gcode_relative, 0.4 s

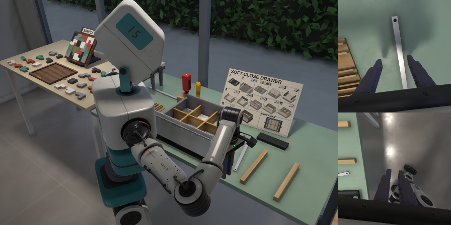R 330 -360 214, -1 0 -100, -94 -35 0, 18. L 401 692 40, 0 -1 -100, 89 46 0, 63. Base. Camera -115 -1039 1027, 27 79 -56, 94 -35 -4

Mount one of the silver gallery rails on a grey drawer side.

T2 G91 G1 X-0.6 Y4.2 Z-8.2 A0.2 B0.3 C0.3 S62.7
